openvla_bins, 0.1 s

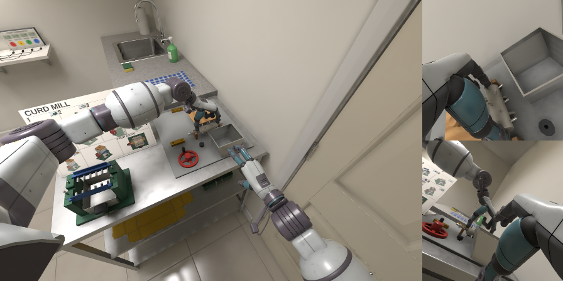R 100 103 664, -33 -9 94, -27 -94 -19, 119, tips 21 -13 152, 30 129 154, 6 129 155. L -17 -83 862, 1 66 75, -89 35 -29, 63, tips 21 -1 153, 22 -114 155, 9 -54 83. Base. Camera 1546, 0 -66 -75

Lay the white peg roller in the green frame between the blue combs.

128 128 128 128 128 128 255 128 128 128 128 128 128 128 128 128 128 124 124 128 128 128 104 128 128 128 128 128 128 128 128 127 128 128 128
